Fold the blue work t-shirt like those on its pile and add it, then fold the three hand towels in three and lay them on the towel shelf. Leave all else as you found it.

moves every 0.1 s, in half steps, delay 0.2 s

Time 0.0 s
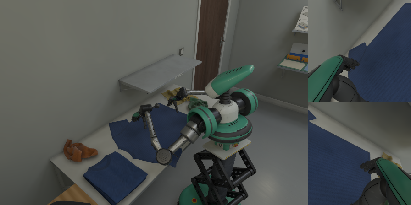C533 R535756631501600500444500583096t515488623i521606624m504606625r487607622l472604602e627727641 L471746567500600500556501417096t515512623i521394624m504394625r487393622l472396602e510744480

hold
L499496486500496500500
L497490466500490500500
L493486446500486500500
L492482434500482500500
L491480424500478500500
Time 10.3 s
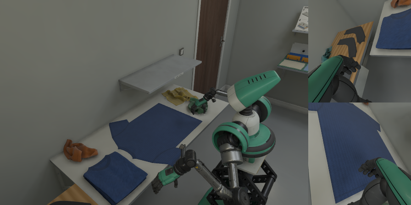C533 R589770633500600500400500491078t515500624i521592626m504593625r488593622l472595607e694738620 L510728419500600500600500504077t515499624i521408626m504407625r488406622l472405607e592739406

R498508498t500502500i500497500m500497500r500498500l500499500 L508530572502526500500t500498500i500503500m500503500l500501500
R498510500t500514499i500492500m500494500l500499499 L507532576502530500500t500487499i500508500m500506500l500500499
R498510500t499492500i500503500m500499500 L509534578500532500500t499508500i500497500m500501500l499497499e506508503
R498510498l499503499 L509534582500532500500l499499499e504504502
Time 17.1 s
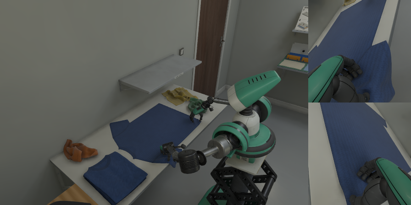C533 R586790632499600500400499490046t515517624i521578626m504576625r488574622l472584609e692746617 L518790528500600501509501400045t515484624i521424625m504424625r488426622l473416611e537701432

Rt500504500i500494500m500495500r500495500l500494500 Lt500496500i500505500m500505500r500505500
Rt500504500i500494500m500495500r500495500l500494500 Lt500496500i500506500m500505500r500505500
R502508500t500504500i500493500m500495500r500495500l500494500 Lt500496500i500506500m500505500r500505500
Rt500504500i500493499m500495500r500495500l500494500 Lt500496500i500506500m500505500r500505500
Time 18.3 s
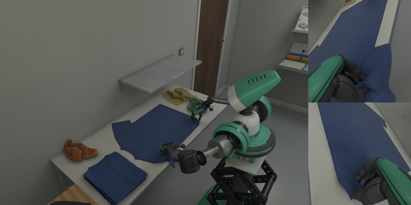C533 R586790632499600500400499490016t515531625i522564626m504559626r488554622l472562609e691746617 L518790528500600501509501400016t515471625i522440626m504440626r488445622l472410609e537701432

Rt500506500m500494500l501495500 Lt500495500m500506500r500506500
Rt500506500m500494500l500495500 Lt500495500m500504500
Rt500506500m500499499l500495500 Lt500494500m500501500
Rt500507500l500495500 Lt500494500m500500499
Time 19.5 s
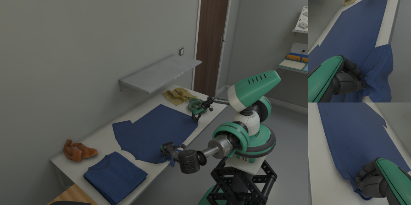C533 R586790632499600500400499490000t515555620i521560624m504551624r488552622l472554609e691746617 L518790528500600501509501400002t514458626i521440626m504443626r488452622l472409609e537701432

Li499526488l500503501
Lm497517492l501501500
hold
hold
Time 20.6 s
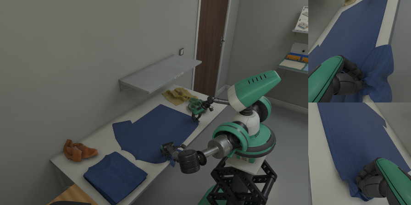C533 R586790632499600500400499490000t516556619i520561625m505551623r488552622l472555609e692746617 L519790528500600501509501400000t515457625i522442626m505444626r488451622l473414610e537701432

R519486486 L519480482l500501500
R522480482 L524474480
R526482478 L528476477
R528484475 L530480475l500501500
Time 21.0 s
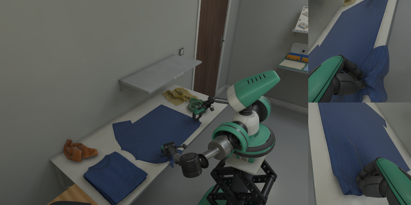C533 R588789630500600500400500490000t516556619i519561625m505551623r488552622l472555609e694744617 L521788526500600501509501400000t515457625i522442626m505444626r488451622l473415610e541705427

R532488473500500500500 L530482475
R532488473t505526481i501478491m500492496 L532484475
R532490473t503519486i501483493m499494497 L532488475
R530494475t502511492i499488496m499496499 L528492477
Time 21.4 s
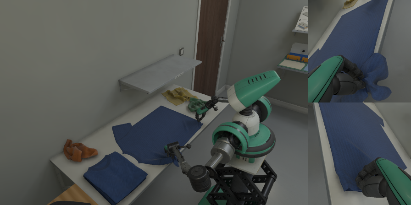C533 R595785624500600500400500491000t516556619i520561625m505551623r488552622l472555609e703735617 L527783520500600501509501400000t515457625i522442626m505444626r488451622l473417610e554721416

R526496480t500502497i497495498m499499500 L522494480
R519498484t500494501i499499500m500501501 L517496486
Rt499488504i500503502m500504502 L509498493
R502500498m500504502
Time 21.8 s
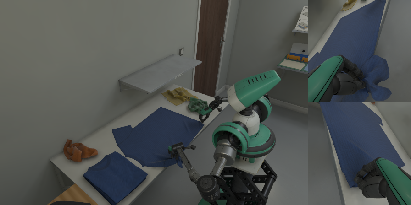C533 R600784620500600500400500491000t515556618i522560625m504549623r488552622l472555609e708727617 L532782516500600501510501400000t515457625i522442626m505444626r488451622l473417610e561727412

Rt498483504m500502502r500498500l500499500
Rt498490503i500494500l500498500
Ri500492500
Rt500497501i499491499m500499500
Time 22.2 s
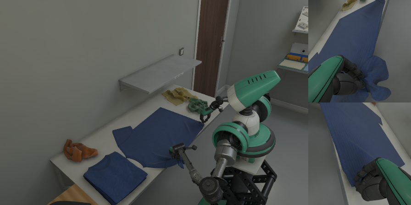C533 R601784619500600500400500491000t514542622i522563627m504552625r488552622l472554609e709725617 L534782515500600500509500400000t515457625i522442626m505444626r488451622l473417610e562728412

Rt500499501i499493499
Rt501500501
Rt501497501i500504500m500507500r500507500l499506500
R498498498500496500500t501492500i500511499m500512500r500514501l500512500
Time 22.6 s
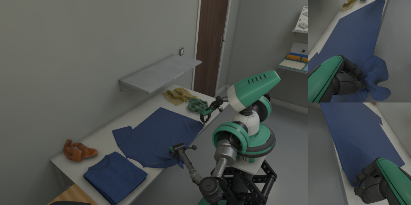C533 R601784619500600500400500491000t514538623i521553626m504551625r488550622l472553609e709725617 L534782515500600500509500400000t515457625i522442626m505444626r488451622l473417610e562728412

R496494496500492500500t500486500m500516500r500519501l499515500
R492492495500488500500t500483500i500518500m500517500r500518499l500514501
R490492495500486500500t500483501i500520500m500516500r500517499l500516500
R490492495500484500500t500488500i500516499m500513500l500513500
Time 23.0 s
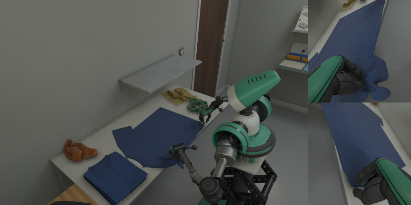C533 R601784619500600500401500488014t515531624i521559626m504562625r488563623l472563609e708726617 L534782515500600500509500400000t516457625i522442626m505444626r488451622l473417610e562728412

R490492495500482500500r500507500l501510499
R489492493500480500500
R487494493500480500500i500501500
R487496491500478500500
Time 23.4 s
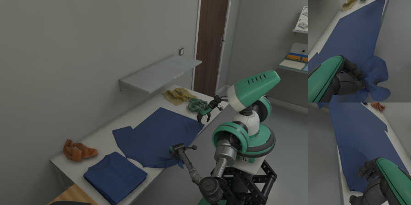C533 R598782617500600500403500475050t514514624i521580625m504580625r488580622l472581609e704732617 L534782515500600500509500400000t516457625i522442626m505444626r488451622l473417610e562728412

R487496493500476500500
R487498493500476500500
R487500491498478500500
R487502491498478500500
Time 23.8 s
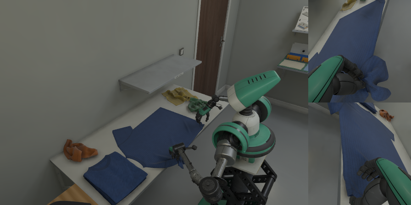C533 R596781616500600500408500461052t514514624i521580625m504580625r487581622l472582609e701737618 L534782515500600500509500400000t516457625i522442626m505444626r488451622l473417610e562728412

R487504491498478502500
R487506493498478502500
R489510493498478502500
R492510495498480502500
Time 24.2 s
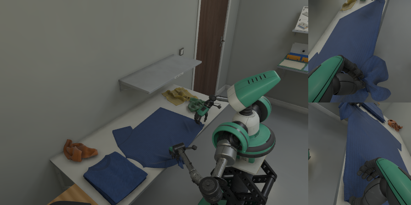C533 R593781614499600500415499447052t514514624i521580625m504580625r487581622l472582609e695741618 L534782515500600500509500400000t516457625i522442626m505444626r488451622l473417610e562728412

R496512496500482502500
R498518498500488500500
R500526498500494500500
R500532500
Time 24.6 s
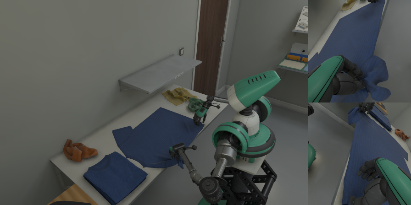C533 R591784613497600499424497435052t514514624i521580625m504580625r488581622l472582609e691745618 L533782515500600500509500400000t516457625i522442626m505444626r488451622l473417610e562728412

R502532500
R500520500500500500500
hold
hold
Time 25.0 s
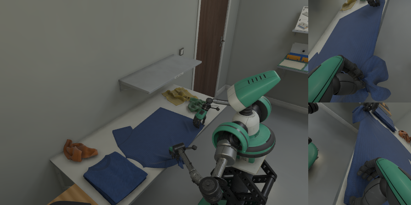C533 R591790613498600498426497433052t514514624i521580625m504580625r488581622l472582609e690747617 L534782515500600500509500400000t516457625i522442626m505444626r488451622l473417610e562728412

Rm501501500
Rt501503500i500497500m501497500r500497500l500496500
Rt500505500i500495500m500495500r500495500l500494500
R500504498r500495500l500494500
R498504498t500505500i500495500m500495500r500495500l500494500
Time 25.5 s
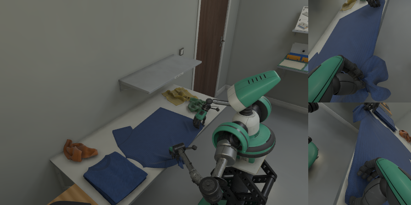C533 R591790613498600499426497433050t515514624i521579625m504579625r488580622l472580609e690747617 L534782515500600500509500400000t516457625i522442626m505444626r488451622l473417610e562728412

R498504498t500504500i500495500m500495500r500495500l500494500
R498504498t501504500m500495500r500495500l500494500
R498504496t500504500i500496500m500495500r500495500l500495500
Rt500504500i500496500m500495500r500495500l500495500
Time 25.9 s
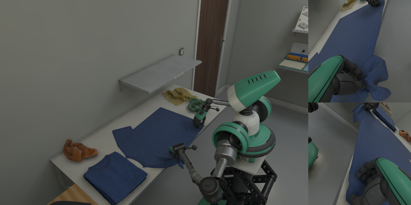C533 R591790613498600499426497433040t515517624i521573625m504573625r488573622l472572609e689747617 L534782515500600500509500400000t516457625i522442626m505444626r488451622l473417610e562728412

R498504498t500504500i500496500m500495500r500494500l500495500
R498504498t501505500i500496500m500495500r500494500l500495500
R498504496i500496500m500495500r500494500l501495500
Rt500505500i500496500m500495500r500494500l501495500
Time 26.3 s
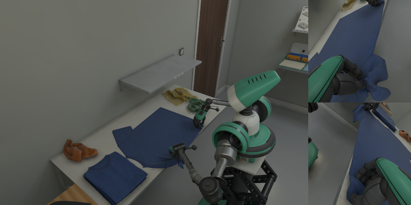C533 R590790612498600499426497433033t515520624i521568625m504567625r488566622l472566609e689747617 L534782515500600500509500400000t516457625i522442626m505444626r488451622l473417610e562728412

R498504496t500505500i500496500m500495500r500494500l500495500
Rt500505500i500495500m500494500r500494500l500496500
Rt500505500i500495500m500494500r500494500l500496500
R500504498t501505500i500495500m500494499r500494500l500495500
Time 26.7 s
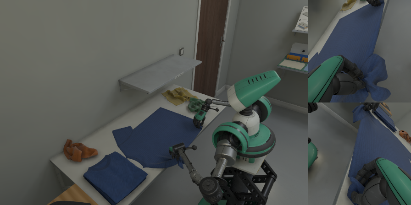C533 R590790612497600499426497433022t514525624i521563625m504561626r488558622l472559609e688748617 L534782515500600500509500400000t516457625i522442626m505444626r488451622l473417610e562728412

R498504498t501505500i500495500m500494499r500494500
R498504498t501506500i500495500m500494500r500494500l500495500
R498504498t500506500i500494500m500495500r500494499l500495500
Rt500506500i500494500m500494500l500495500
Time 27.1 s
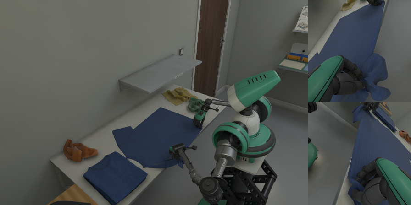C533 R589790611497600499426497433013t515529624i521558626m504555625r487552622l472554609e688748617 L534782515500600500509500400000t516457625i522442626m505444626r488451622l473417610e562728412

Rt500507499i499493499m500494499
Rt500508499i499493498m500494499
Rt501508499i500494498
Ri500497499m500498499
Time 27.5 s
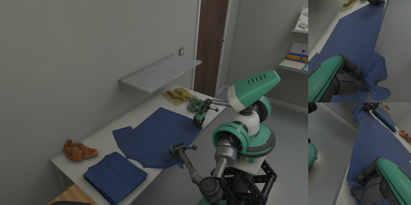C533 R589790611497600499426497433003t514533625i521552626m504549626r487547621l472549609e688748617 L534782515500600500509500400000t516457625i522442626m505444626r488451622l473417610e562728412

Rt502514496i499493498m501496498
Rt503521493i498489496m501493497
Rt503521492
Ri499488495m501492496
R502504500 L498498500
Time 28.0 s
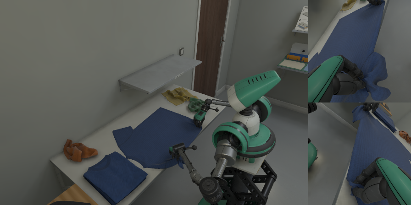C533 R589790611497600499426497433001t514534625i520551626m504549626r487547621l472549609e688748617 L534782515500600500509500400000t516457625i522442626m505444626r488451622l473417610e562728412

R500494502t503522493 L496488502
R500482502 L493478507
R496468504 L489470509
R495460507 L485468509
R493458507 L481466512
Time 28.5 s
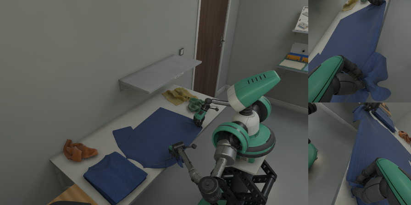C533 R589788611498600498426497433001t514534625i521551626m504550627r487547621l472549609e688748617 L532779516500600500509500400000t516457625i522442626m505444626r488451622l473417610e561728412

R489460507 L477464516
R487464511498500498500 L474466520498500498500
R483466516498500496500 L470470523496500496500
R476468518495500494500 L464470527493500495500
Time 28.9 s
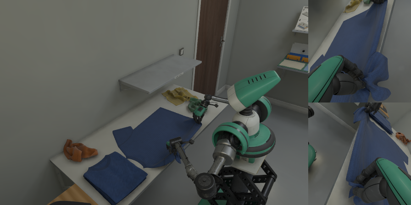C533 R587778613498600498426497433001t514534625i521551626m504550627r487547621l472549609e684746619 L528771519500600500509500400000t516457625i522442626m505444626r488451622l473417610e554722415

R468472523495500494500 L458472530493500491500
R462476527493500493500 L453474534493500491500
R460478530493500493500 L449480537493500491500e452412565
R460486530495500492500 L449486537491500491500e456430572
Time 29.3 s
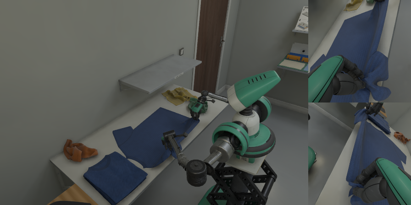C533 R582773617501600495426498433001t514534625i521551626m504550627r487547621l472549609e677746621 L521765524505600496509495401000t516457625i522442626m505445626r488451622l473417610e546709422

R460494530495502492500 L449494537491500491500
R462502527493502493500 L449504537491500491500
R462508527493500493500 L449514537491500489500
R462514527493500491500 L451520534491500489500
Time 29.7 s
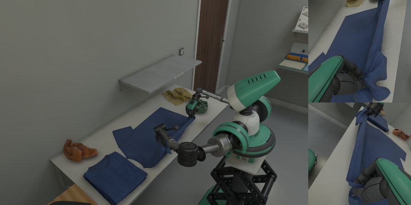C533 R573771623507599490426499433001t514534625i521551626m504550627r487547621l472549609e664745622 L510763532512599489508488401000t516457625i522442626m505445626r488451622l473417610e536693436

R464516525493500491500 L453524532491500491500
R472518521493500493500 L456528530493498491500
R475516516495500492500 L462528527493498491500
R481518514495500494500 L468528523493500493500
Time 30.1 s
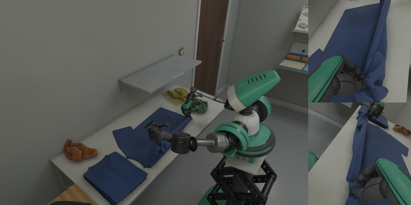C533 R566774628514598485426500433001t514534625i521551626m504550627r487547621l472549609e651742621 L501768539520596482507481402000t516457625i522442626m505445626r488451622l473417610e530690453

R483520512496500496500 L472528521493500495500
R487522511498500496500 L478530518496500496500
R491520507498500496500 L481530516498500496500
R494518505 L483528512498500496500
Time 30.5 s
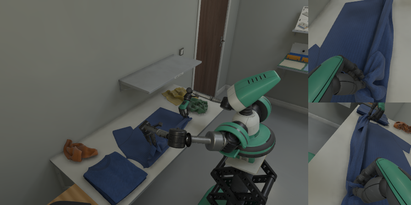C533 R562778631518597481426501433001t514534625i521551626m504550627r487547621l472549609e642740619 L494774544526594478506476403000t516457625i522442626m505445626r488451622l473417610e526694466

R496516502500500498500 L487522507496500496500
R498510502500500498500 L492512503
hold
hold
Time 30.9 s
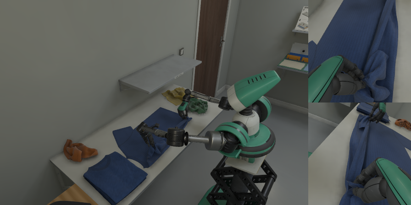C533 R561782632520596480426502433001t514534625i521551626m504550627r487547621l472549609e638739618 L491779546529593476505473404000t516457625i522442626m505445626r488451622l473417610e525699473

hold
hold
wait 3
R502492500500500502500 L510490495502500504500
R502486500502500504500 L517480488505500506500
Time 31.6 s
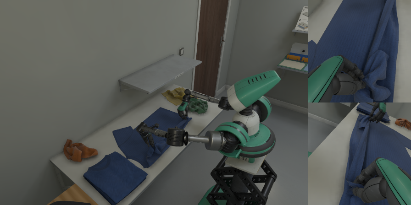C533 R561782632520596480426502433001t514534625i521551626m504550627r487547621l472549609e638738618 L491779546529593476505473404000t516457625i522442626m505445626r488451622l473417610e525699474

R506480495504500504500 L524470480507500507500e508468449
R507478493505500506500e512502505 L530468475507500509500e511466443
R513478491505500508500e533510511 L536464473509500509500e516468434
R517478488507500507500 L542464470509500511500
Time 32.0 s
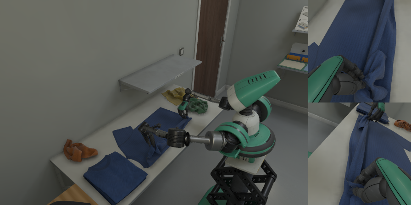C533 R561779632518597482426501433001t514534625i521551626m504550627r487547621l472549609e641739618 L494775543525595479506477403000t516457625i522442626m505445626r488451622l473417610e527693464

R528484481507500507500 L547464466511500511500
R532480479509500509500 L549458466511500513500
R544492472509500511500 L551472463511500513500
R549502468509500511500 L549488468509500513500
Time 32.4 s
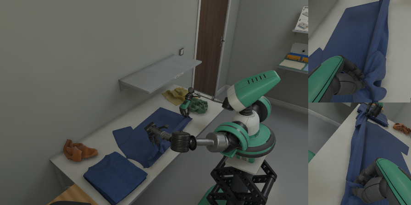C533 R564775630513598486426500433001t514534625i521551626m504550627r487547621l472549609e648741620 L501769538517597485508484402000t516457625i522442626m505445626r488451622l473417610e530690452

R549520466509500511500 L544506472507500509500
R545536468509500513500 L534520477507502505500
R544546470509500511500 L528526479505502506500
R542544470509498509500 L526526482505500506500
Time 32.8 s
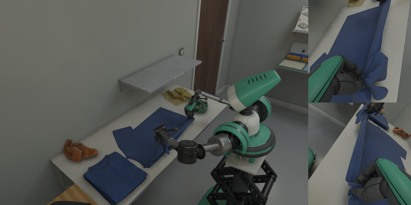C533 R574776623505600493426499433001t514534625i521551626m504550627r487547621l472549609e664746621 L511766532508599493509492401000t516457625i522442626m505445626r488451622l473417610e536692436

R538538473505498506500 L523522484505500506500
R534532477 L521520486505500506500
R528526481 L517518490505500508500
R523520484 L511514493505500506500
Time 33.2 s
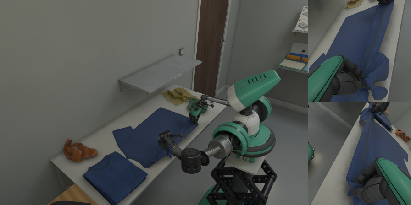C533 R582785617498600499426498433001t514534625i521551626m504550627r487547621l472549609e679749618 L516771528504600497509496400000t516457625i522442626m505445626r488451622l473417610e540698429

R513510491
L502502498
L500500500500500502500
hold
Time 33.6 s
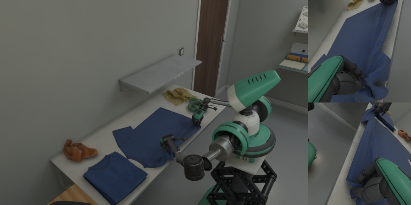C533 R587789614498600498426497433001t514534625i521551626m504550627r487547621l472549609e685749617 L519774526500600500509500400000t516457625i522442626m505445626r488451622l473417610e543704425

hold
hold
hold
hold
Rt502519494i499493498m500491495
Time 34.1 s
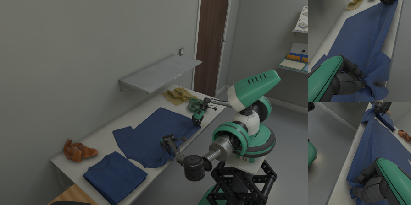C533 R587789614498600498426497433001t514534625i521551626m504550627r487547621l472549609e685749617 L519774527500600500509500400000t516457625i522442626m505445626r488451622l473417610e543704425

R500500500t501504499i500510502m501487487r501497497l501499499
Rt501480502i499533503m502484470r504487481l507492492
Rt501460500i498543500m503491456r504487460l512485474
Rt500462498i496539497m501502460r501497453l507489460
Rt500474497i495526495r499507467l500499463
Rt499486496l497505477
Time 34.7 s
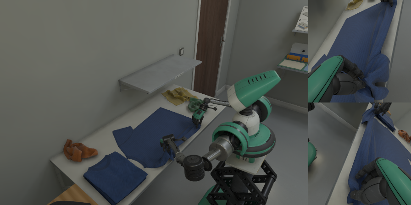C533 R586789614498600498426497433026t515517627i520580629m506535597r491533600l480539599e684749617 L519774526500600500509500400000t516457625i522442626m505445626r488451622l473417610e543704425

Rt499492498m500502498l499503492
Rr500501499
Rl500500499
hold
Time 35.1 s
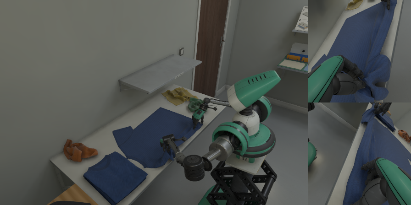C533 R586789614498600498426497433071t515488623i516604624m506543575r490540567l479538561e684749617 L519774526500600500509500400000t516457625i522442626m505445626r488451622l473417610e543704425

hold
R500498500t500504501i499496501l500501499
R500496500500496500500t500509502i499491501
R500494500500494500500t500512501i500488500
R500494500502494500500t500514500i500493499
R500492500502494500500t500511500i500496498
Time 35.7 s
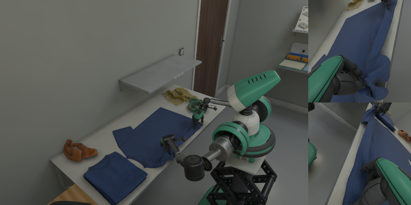C533 R586789614498600498427497432064t515491624i515598626m506544575r491540567l479539560e684749617 L519774526500600500509500400000t516457625i522442626m505445626r488451622l473417610e543704425

R500492500500492500500t500511500i500494499
R502492500500492500500t500513500i500489500
R502494500500490500500t500511500i500487500
R502494500500490500500t500510500i500488500
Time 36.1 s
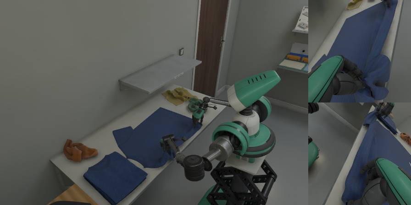C533 R586787614498600499430498428045t515507624i515588625m506544575r491540567l479539560e683749618 L519774526500600500509500400000t516457625i522442626m505445626r488451622l473417610e543704425

R502494500500490498500t500502500i500496500m500500499r500500499
R502494500500490498500t501509499i501490499m500500497r499500497l500500498
R502494500500490500500t500501500i500498500m500499500r499500500l500499500
R504496500500490500500t500501500i500497500m500500501l500500501
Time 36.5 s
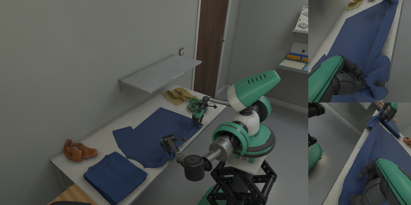C533 R587786614498600499435498424026t515519625i515574625m506544574r491540566l479539560e681749618 L519774527500600500509500400000t516457625i522442626m505445626r488451622l473417610e543704425

R504496502502490500500t499499500i499502500r500500501l500500501
R508498503502492498500
R515498507i500501500
R521500512500498500500
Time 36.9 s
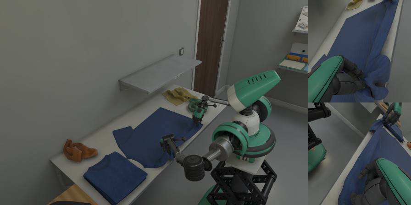C533 R588785614499600499441499419022t515521624i515571625m506543574r490540566l478539560e680748619 L519774527500600500509500400000t516457625i522442626m505445626r488451622l473417610e543704425

R525500514
R517504509
R508508503
R502514502
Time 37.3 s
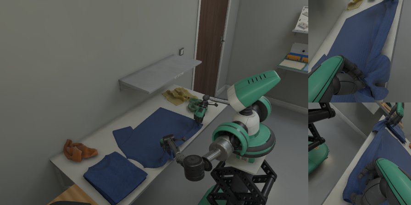C533 R591785616499600500443499418022t515521624i515572625m506544574r490540566l478539560e683747619 L519774527500600500509500400000t516457625i522442626m505445626r488451622l473417610e543704425

R500518500
R500520500
R500518500
hold
